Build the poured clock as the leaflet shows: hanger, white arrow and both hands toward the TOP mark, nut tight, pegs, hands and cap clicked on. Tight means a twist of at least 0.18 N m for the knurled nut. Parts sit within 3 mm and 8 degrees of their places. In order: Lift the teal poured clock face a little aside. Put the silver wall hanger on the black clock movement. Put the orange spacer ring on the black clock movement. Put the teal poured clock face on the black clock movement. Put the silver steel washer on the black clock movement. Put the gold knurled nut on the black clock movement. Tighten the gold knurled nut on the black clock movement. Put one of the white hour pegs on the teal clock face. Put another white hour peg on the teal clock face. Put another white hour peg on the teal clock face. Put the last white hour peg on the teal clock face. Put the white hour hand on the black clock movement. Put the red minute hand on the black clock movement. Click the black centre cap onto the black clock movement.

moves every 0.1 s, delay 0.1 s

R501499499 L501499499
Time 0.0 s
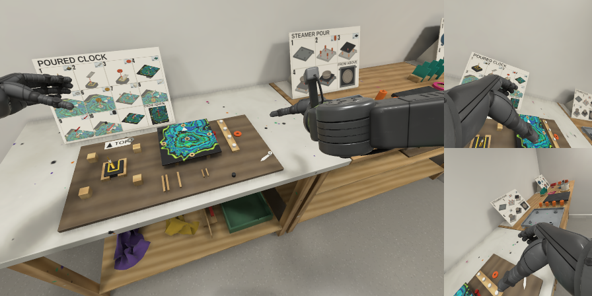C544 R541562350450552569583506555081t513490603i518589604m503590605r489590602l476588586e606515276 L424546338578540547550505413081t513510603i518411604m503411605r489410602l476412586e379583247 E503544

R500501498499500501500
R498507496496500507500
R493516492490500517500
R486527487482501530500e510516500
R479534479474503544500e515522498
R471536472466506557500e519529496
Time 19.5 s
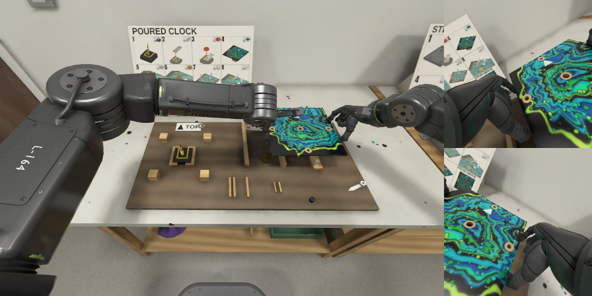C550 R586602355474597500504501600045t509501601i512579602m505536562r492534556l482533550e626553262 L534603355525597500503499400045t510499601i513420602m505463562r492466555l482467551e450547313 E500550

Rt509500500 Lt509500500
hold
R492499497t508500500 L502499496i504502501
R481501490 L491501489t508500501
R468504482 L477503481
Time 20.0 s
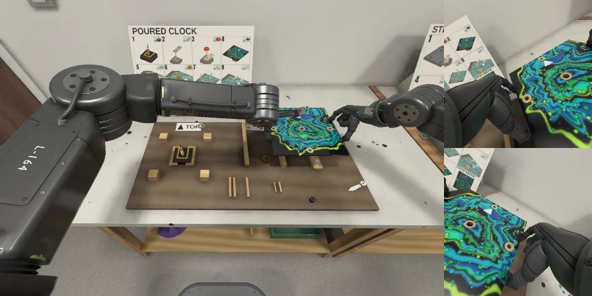C550 R586602354474597500504501600044t509501601i512580602m505536562r492534556l482533550e626553262 L534602355525597500503499400045t510499601i513420603m505463562r492466555l482467551e451547313 E500550

R458505475 L467505475t509500500e468498499
R453506472i505497501 L463506472e462497497
R453506472t508500500 L462506471i504503500
R453507472 L462506471t508500500
R453507472t507500500 L462506471t507500500
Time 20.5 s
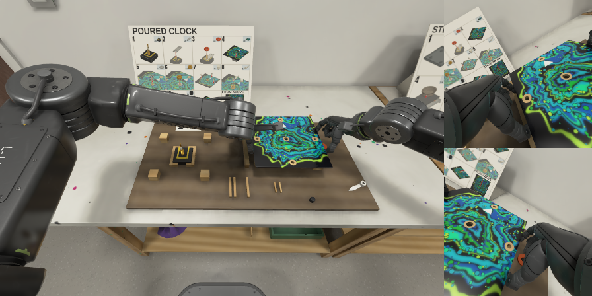C550 R572605345475597500504501600044t509501601i513579603m505536562r492534556l482533550e627554261 L520605346526597501503500400044t510499601i513421602m505463562r492466555l482467551e437546313 E500550

R455508473 L464508473
R465512479 L474513479e477504494
R476516486 L485516486
R486513493 L495513492t506500500i504503501
Ri504497500
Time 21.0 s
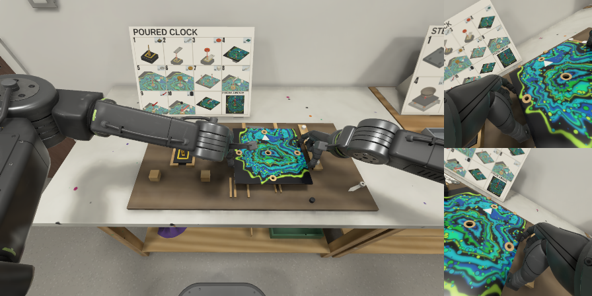C550 R560611337475597500504501600044t509501601i513579603m505536562r492534556l482533550e626556264 L508611338526597500503499400044t509499601i512421602m505463562r492466555l482467551e424549310 E500550

Rt506500500
Rt506501500
hold
L503499498i505503501
Ri504497501
R495500498 L503500498
R495503498 L503502498
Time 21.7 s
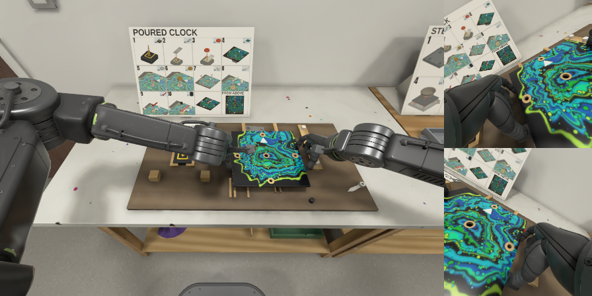C550 R559612337474597500504501600044t509502601i513579602m505536562r492534556l482533550e626557264 L507612337525597500503499400044t509499601i512421602m505463562r492466555l482467551e424550309 E500550

R495505498 L503505498
R495506498 L503506498t506499500
R495506499 L503506498i505504501
R495506499 L503506498
R495505499 L503505498t506499501
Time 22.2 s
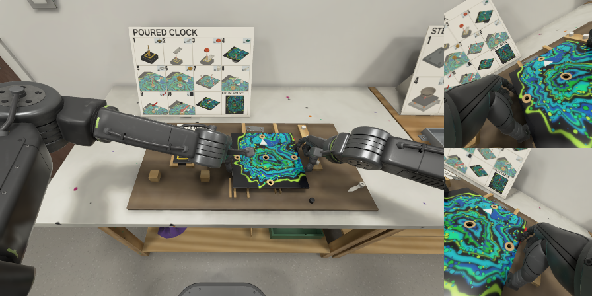C550 R559615337475597500504501600044t509502601i513579602m505536562r492534556l482533550e625557264 L507615337525597500503499400044t509498601i512421602m505463562r492466555l482467551e424551309 E500550

R495504498i505496501 L503504498
R495503498
R495502498i504496502 L503502498
Lt505500500
Rt504500501 Lt505501500
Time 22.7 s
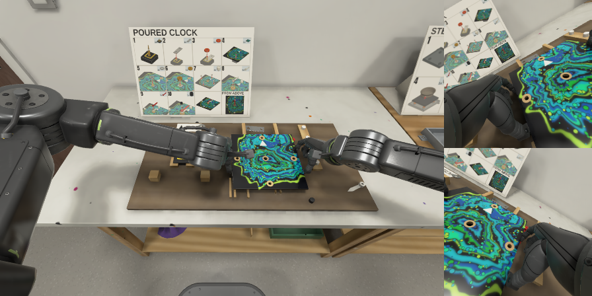C550 R559616337475597500504501600044t509502601i513580603m505536562r492534556l482533550e625558265 L507616337525597500503499400043t509498602i513421602m505463562r492466555l482467551e424553310 E500550

hold
Rt505500500 Lt504502500
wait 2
R497500498t504499500i504496500 L501500498
R500500498t505499500 L498500498
R502500498 L496500498t503501500i504503501
R504499499 L494499498
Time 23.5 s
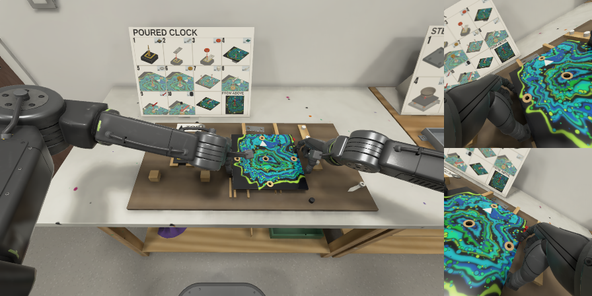C550 R559616337474597500504501600043t510501601i514578603m505536562r492534556l482533550e625558264 L507616337526597500503499400044t510499602i514422603m505463562r492466555l482467551e424553309 E500550

R505494499t502500500 L493495498
R505488499t500501500i502499500 L492489499t501501500i502501501
R505481499t499500501i499501500 L493482499i501500500
R504478499t500499501i497503500 L494477499i497498499e493485497
R503475499i496503499 L495475499i495497499e493483497
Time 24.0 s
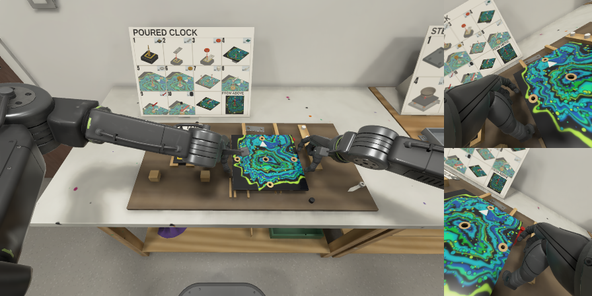C550 R562613337474597500503501600043t512501602i516576603m505536562r492534556l482533550e626557262 L505613337526597500502499400044t512501601i517424604m505463562r492466555l482467551e421551308 E500550

R503475499 L496475499e494483497
R502482499 L497482499e496488498
Le498493499
L498496499
R499498499
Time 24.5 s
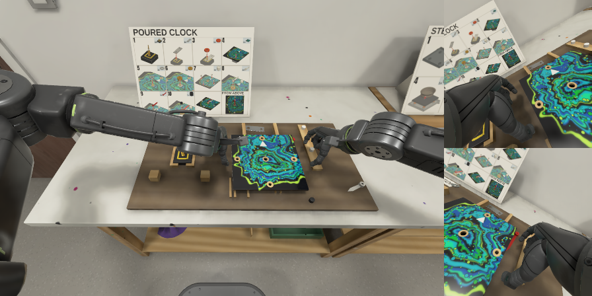C550 R563606337474597500503501600045t513500602i513579602m505536562r492534556l482533550e627555260 L504605337526597500502499400046t513501601i512421603m505463562r492466555l482467551e419546308 E500550

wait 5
R498499499
hold
hold
hold
R491500509500500498500t500501498i500497497 L497487500501499500500
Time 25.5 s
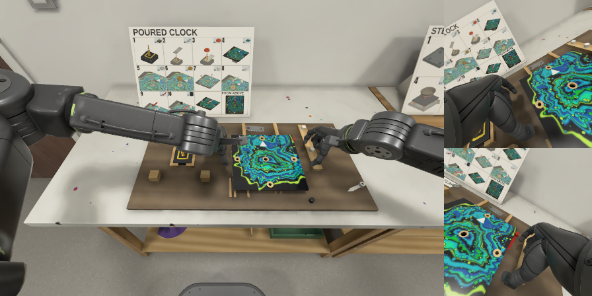C550 R563605337474597500503501600045t513500602i513579602m505536562r492534556l482533550e627555260 L503605337526597500502499400046t512501601i512421603m505463562r492466555l482467551e419545307 E500550

R484501518500501496500t500507492i500492490 L491475501501499501500e493481495
R477502526500501495500t500512489i500488490 L474470506504497504500e486468489
R475502528501502494500t500511491i501489493 L455473511506495507500e474468482
R474501528501502494500t500509495i500497498 L440477514508493509500e466472476
R475501528501502494500t500503498i500497499 L434479515508492510500e465472472
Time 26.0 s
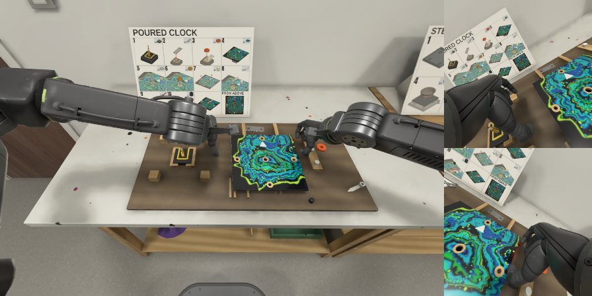C550 R556606345480598500505501600027t513512592i513565592m505536562r492534556l482533550e623556271 L494597340521598505506504400046t512501601i512421603m505463562r492466555l482467551e414538304 E500550

R475501528500502494500t500503499i500497499 L432480516508492511500e466476470
R475502528500502494500t501510498i502489497m500500498r500500498l500500499 L432481516508492511500e466483469
R475502528500502495500t500502500i500499500m500500501r499500500l500500501 L432481516508491512500e467492470
R475502528501501495500t501508498i501492498m500500499r500500499l500500499 L431481516508490512500e468496470
R475502528501501494500t500497501i499504502m500500501r500500501l500500501 L430481513511490511500e467501467
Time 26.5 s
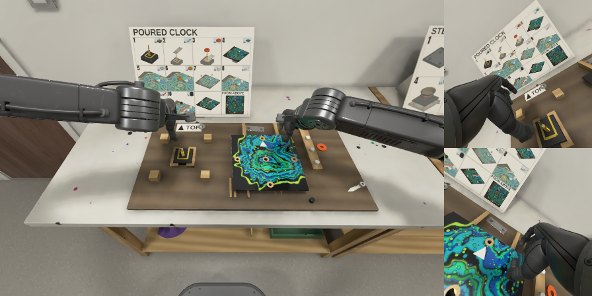C550 R546607357487599500507501600016t513519590i514560590m505536562r491534555l482533550e612557287 L466589347505598518516517403046t512501601i512421603m505463562r492466555l482467551e400529292 E500550

R475502528501501494500 L430482508514491510500e465507463
R475502528500502494500t500495501 L430482500519492509500
R476502528500502494500i500502500 L429482494523493508500
R476502528501502494500e464498525 L430482490526494508500
R477503526501502495500 L430482489527494508500
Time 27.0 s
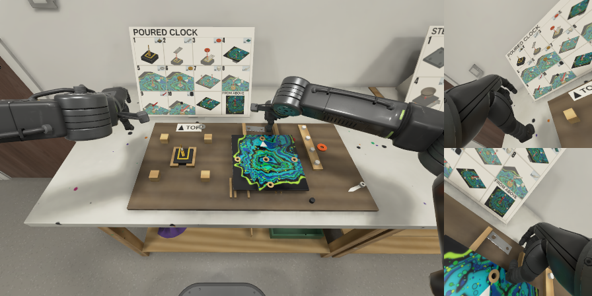C550 R537608369496600499509501600020t514516590i514562592m505536562r492534556l482533550e599557299 L437581349490591540523541412046t512501601i512421603m505463562r492466555l482467551e385533275 E500550

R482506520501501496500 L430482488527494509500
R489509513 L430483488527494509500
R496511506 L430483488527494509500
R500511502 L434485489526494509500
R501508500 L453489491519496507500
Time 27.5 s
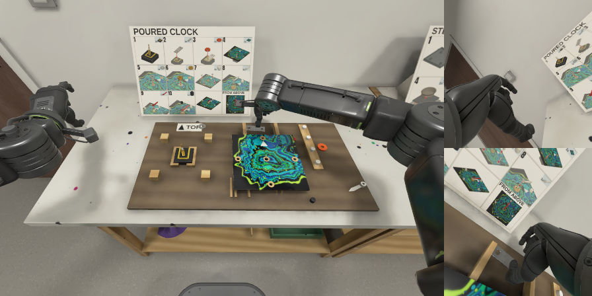C550 R531611376500600500511500599021t514516590i514562591m505536562r492534556l482533550e589558306 L408573346477568569523573436046t512501601i512421603m505463562r492466555l482467551e373550248 E500550

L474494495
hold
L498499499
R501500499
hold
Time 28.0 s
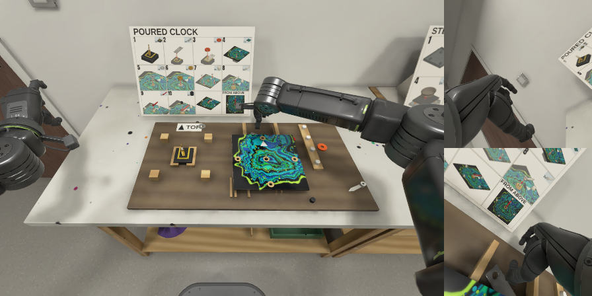C550 R531613376500600500510500599021t514516590i514562591m505536562r492534556l482533550e588559306 L399571345472558577521582446046t512501601i512421603m505463562r492466555l482467551e372556237 E500550

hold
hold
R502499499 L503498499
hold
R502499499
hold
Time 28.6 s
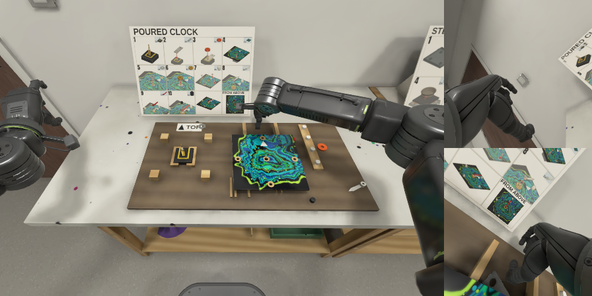C550 R531613376500600500511500599021t514516590i514562591m505536562r492534556l482533550e588559306 L399570345472558577521582446046t512501601i512421603m505463562r492466555l482467551e372555237 E500550

hold
R500495494496499500500t500498500i500502500
R499490490492498501500t499492501i499508501
R498487486488497501500t499487507i499513507
R498488484487497501500t499486511i499516513e498486502
R498490483487497501500t500485512i500514512e498482502
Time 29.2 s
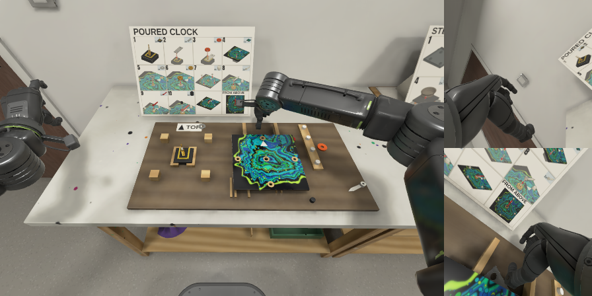C550 R531611374500600493509507599031t513510593i513569594m505536562r492534556l482533550e589557306 L399570345472558577521582446046t512501601i512421603m505463562r492466555l482467551e372555237 E500550

R498492482487497501500t502489508e497479503
R498496481487497501500t501495503i500503501e496479501
R499497480487497501500t499498500i500501500e496480502
R499498480487497501500e497483501
R499498480487497500500e496485501
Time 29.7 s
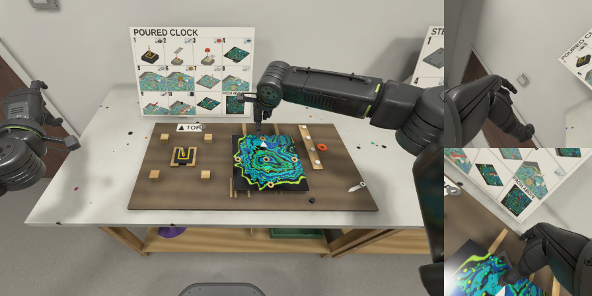C550 R530609366499597475504525597053t514495605i513583606m505536562r492534556l482533550e588550306 L399571345472558577521582446046t512501601i512421603m505463562r492466555l482467551e372555237 E500550

R499499480487497500500t500499500e495484501
R499499481488498500500e495486501
R500499486491498500500e494489502
hold
hold
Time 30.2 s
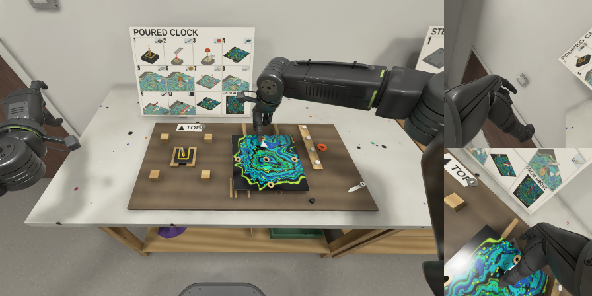C550 R529608358500591459501541591055t513493604i513585605m505536562r492534556l482533550e587544307 L399571345472558577521582446046t512501601i512421603m505463562r492466555l482467551e372555237 E500550

hold
hold
hold
R501501497
R500504496
R500505495
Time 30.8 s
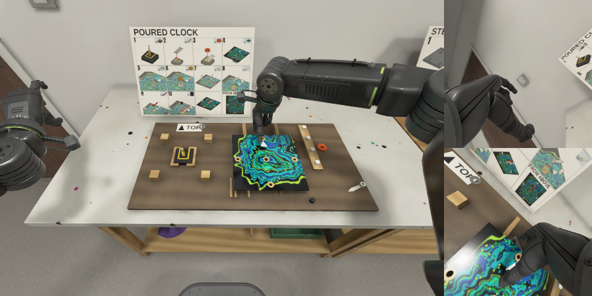C550 R529608357501591457500543591055t513493604i513585605m505536562r492534556l482533550e586543307 L399571345472558577521582446046t512501601i512421603m505463562r492466555l482467551e372555237 E500550

R500506495
R501506495500501501500
R501506495
R501506495
R501506495
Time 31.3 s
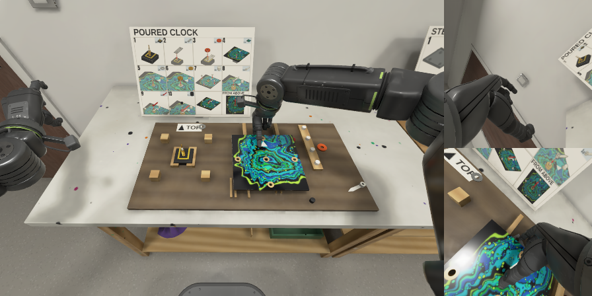C550 R529611356500591458501542591055t513493604i513585605m505536562r492534556l482533550e587544306 L399571345472558577521582446046t512501601i512421603m505463562r492466555l482467551e372555237 E500550

R500505495
R501504497
R501503498
R501503499
R501503499
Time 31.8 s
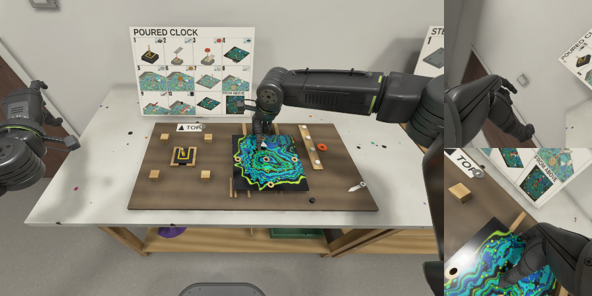C550 R529613355500590457501543590055t513493604i513585605m505536562r492534556l482533550e588545306 L399571345472558577521582446046t512501601i512421603m505463562r492466555l482467551e372555237 E500550

hold
R501502499
R501503499
R501500499
hold
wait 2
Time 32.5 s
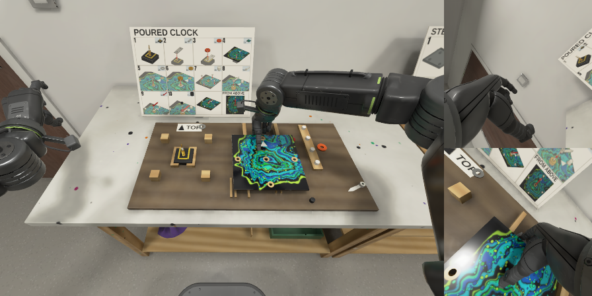C550 R529614355499591458501542591055t513493604i512585605m505536562r492534556l482533550e588545306 L399571345472558577521582446046t512501601i512421603m505463562r492466555l482467551e372555238 E500550

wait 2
R503500502500500500500
R505500505
R508500510i500502499
R511500512
R513500514
R515500515
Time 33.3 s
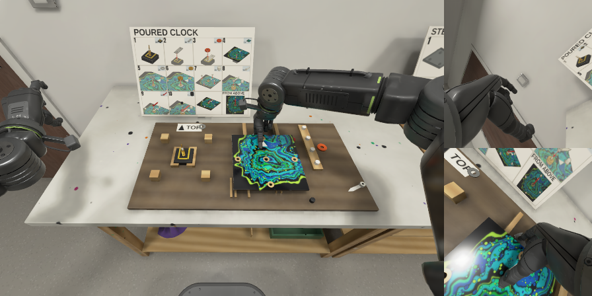C550 R531614357499591458501542591054t513493604i513583606m505536562r492534556l482533550e587546306 L399571345472558577521582446046t512501601i512421603m505463562r492466555l482467551e372555238 E500550

R516499516i500505498
R516499516i499506498
R516499516
R513500516i500504499
R504500514i500503499
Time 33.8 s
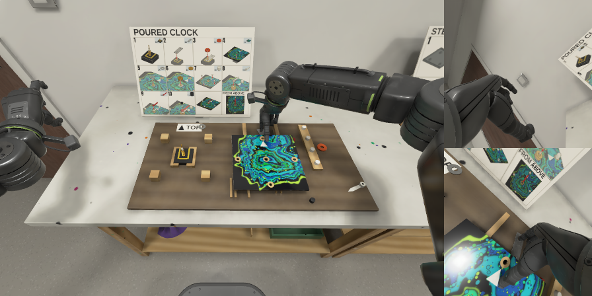C550 R537614364499590457501543590055t513493604i513585605m505536562r492534556l482533550e587547307 L399571345472558577521582446046t512501601i512421603m505463562r492466555l482467551e372555237 E500550

R494500510
R487500507
R483500504
R483500502
R483500500
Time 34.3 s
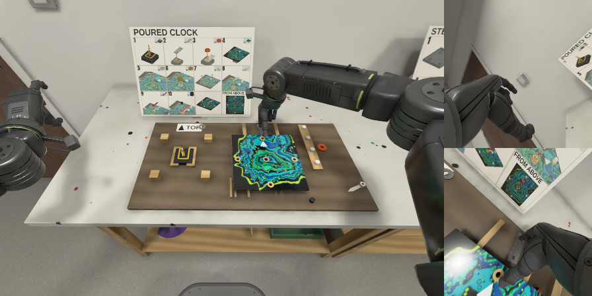C550 R535614369499591458501542591055t513493604i512585605m505536562r492534556l482533550e583549309 L399571345472558577521582446046t512501601i512421603m505463562r492466555l482467551e372555237 E500550

R487499500i501502499
R490498499
R494494499e494496502
R497490499i501502499e495493502
R499485499i500502499
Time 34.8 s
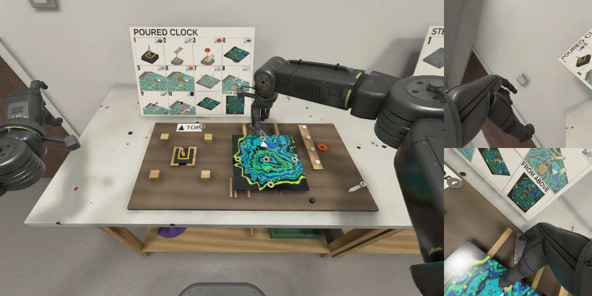C550 R529613369500591458501542591054t513493604i513584605m505536562r492534556l482533550e579549310 L399571345472558577521582446046t512501601i512421603m505463562r492466555l482467551e372555237 E500550

R500483500i500502499
R501486500
hold
Ri500503499
hold
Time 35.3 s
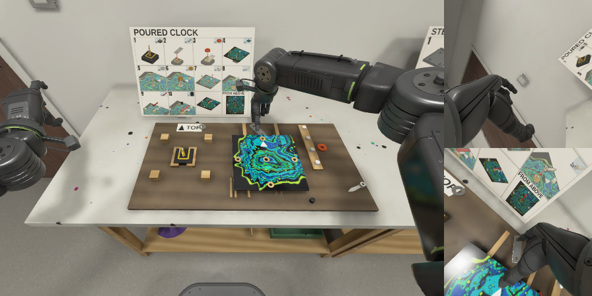C550 R529608370500591458501542591054t513493604i513582606m505536562r492534556l482533550e578546310 L399571345472558577521582446046t512501601i512421603m505463562r492466555l482467551e372555237 E500550

hold
R504500500506513499500t500505499i500498498
R507500501512527498500t500509496i500492491
R509500502516537497500t500512490i500491490
R509500503517541495500t500512487i500491487e496483499
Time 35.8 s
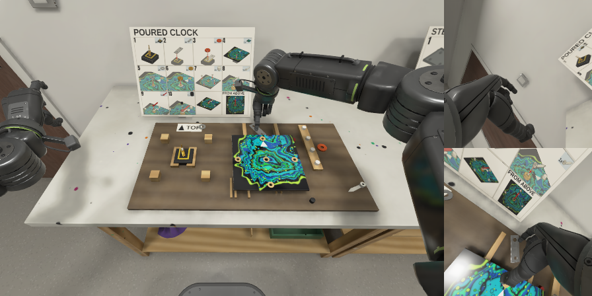C550 R530608370494594465517535592043t513500603i513575602m505536562r492534556l482533550e580545309 L399571345472558577521582446046t512501601i512421603m505463562r492466555l482467551e372555237 E500550

R507500503517541493500t500510489i500491492e483479503
R507501504516542491500t500509495i500493497e471475505
R507502504515542489500t500506499i501494498m500500499r500500499l500500499e460478507
R507504504514541488500t500502499i500498499m500500501r500500499e453486508
R506509503510532489500t500504499i501494498m500500499e459498507
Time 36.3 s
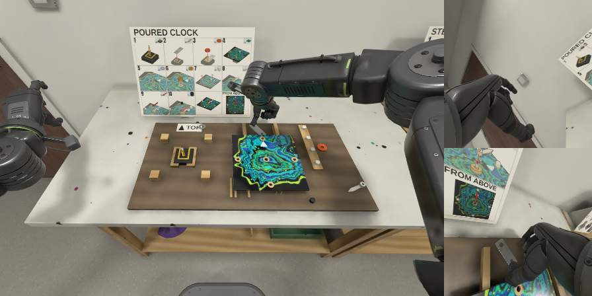C550 R533609373492599491569511571023t513514591i513564592m505536562r492534555l482533550e574537310 L399571345472558577521582446046t512501601i512421603m505463562r492466555l482467551e372555237 E500550

R504513502506521492500t501513496i502486495m500500498r500500498l501500498
R503511500503511496500t501501500i500500501m500501500r500500501l501500500
R501507499t501506499i501495499m500500499r500500499
Rt500494502i499508503m500500502r500500501
Rt500496501r500500501l500500501
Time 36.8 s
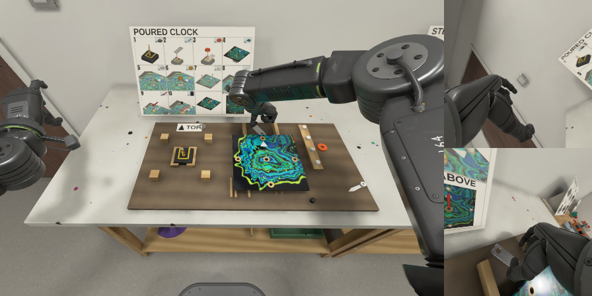C550 R534613374500600500585500552013t514521590i515557590m505537561r492534554l482533549e563537312 L399571345472558577521582446046t512501601i512421603m505463562r492466555l482467551e372555237 E500550

Rm500500501
hold
R501501499
R501503499
R501505499
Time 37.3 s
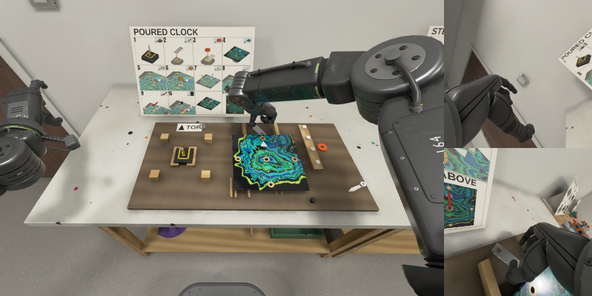C550 R534613374500600500585500552020t514517591i514563592m505537562r492534556l482533550e563537312 L399571345472558577521582446046t512501601i512421603m505463562r492466555l482467551e372555237 E500550

R500506499
R500507500
R500507500
R501507499
R501507499
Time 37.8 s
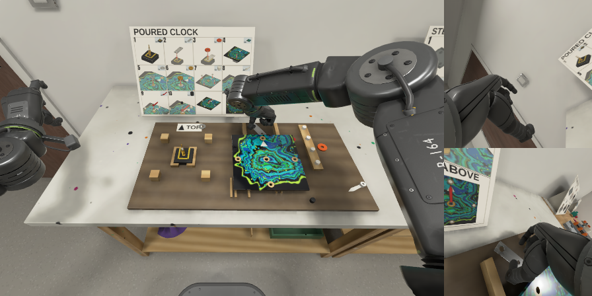C550 R534616374500600500585500552021t514516591i514563592m505537562r492534556l482533550e562539313 L399571345472558577521582446046t512501601i512421603m505463562r492466555l482467551e372555237 E500550

R501507499
R501507499
R501507499
R501507499
R501506499
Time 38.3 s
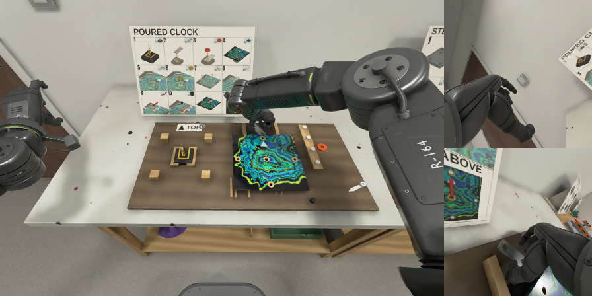C550 R534619374500600500585500552021t514516591i514563592m505537562r492534556l482533550e562541313 L399571345472558577521582446046t512501601i512421603m505463562r492466555l482467551e372555237 E500550

R501506499
R501504499
R501503499
R501503499
R501504499
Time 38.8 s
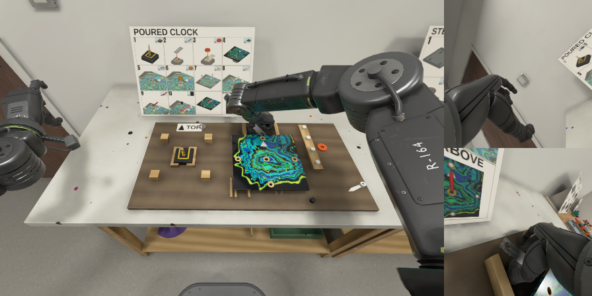C550 R534621374500600500585500552020t514516591i514563591m505537562r492534556l482533550e561543313 L399571345472558577521582446046t512501601i512421603m505463562r492466555l482467551e372555237 E500550

R501499499
hold
Ri499500501
hold
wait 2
Rt500505500i500495500
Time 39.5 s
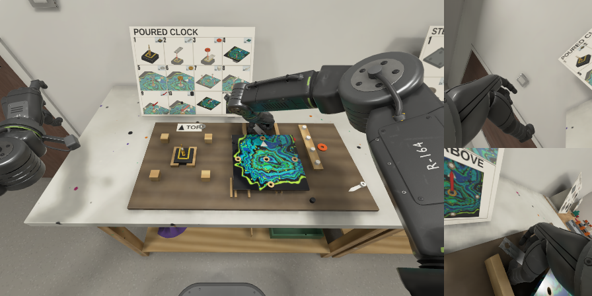C550 R534621374500600500585500552021t514516591i514562592m505537562r492534556l482533550e561543313 L399571345472558577521582446046t512501601i512421603m505463562r492466555l482467551e372555237 E500550

Ri501495500
Ri501495500
Ri501495500
Rt500502500i500495500
Ri500495500
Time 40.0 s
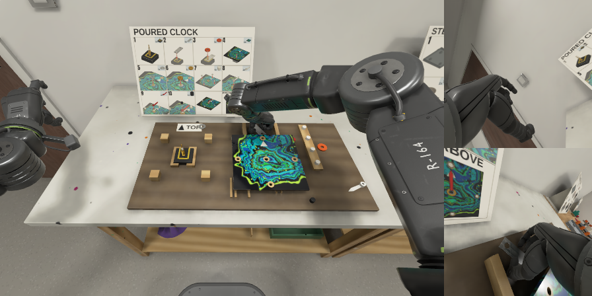C550 R534621374500600500585500552013t514521591i515556592m505537562r492534556l482533550e561543313 L399571345472558577521582446046t512501601i512421603m505463562r492466555l482467551e372555237 E500550

Rt501503500i501495500
Rt500499499i500499499
Rt500502498i500497498m500500499r500500499l500500499
R500501499t500505497i501494497m500500497r500500497l500500498
hold
Rt500506498m500500497l501500498
